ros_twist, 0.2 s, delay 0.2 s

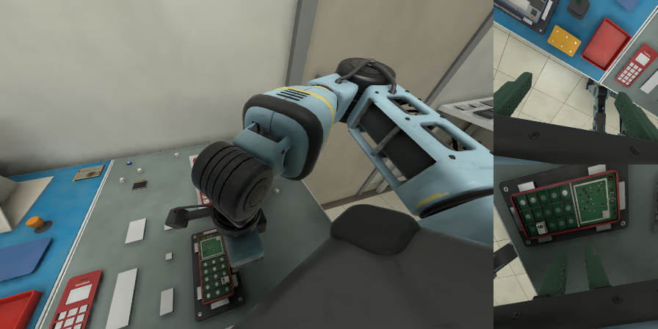R 327 -107 53, 0 0 -100, 96 -29 0, 24. L 417 365 213, 0 0 -100, 0 -100 0, 110. Base. Head -35 43. Camera 215 -47 402, 60 -42 -68, -57 -82 0

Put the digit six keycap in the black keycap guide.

right_twist: {linear: {x: 0.084, y: -0.177, z: -0.013}, angular: {x: 0.00, y: -0.03, z: 0.13}}
right_gripper: {position: 0.021}
left_twist: {linear: {x: 0.000, y: 0.000, z: 0.000}, angular: {x: 0.00, y: 0.00, z: 0.00}}
left_gripper: {position: 0.110}
cmd_vel: {linear: {x: 0.000, y: 0.000}, angular: {z: 0.00}}
head: {pan: 0.00, tilt: 0.00}
